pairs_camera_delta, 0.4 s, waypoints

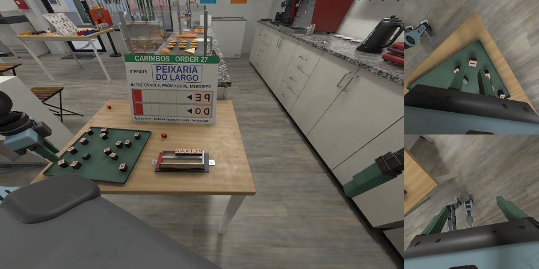R 308 109 209, 0 71 71, 91 29 -29, 110. L -498 67 451, 0 70 72, -62 -56 55, 30. Base. Camera 439, 0 -70 -71

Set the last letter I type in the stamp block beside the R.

R: position x=+0 y=+0 z=+0 | L: position x=-3 y=+29 z=+31 rotation rx=+0.0 ry=-0.6 rz=-0.4
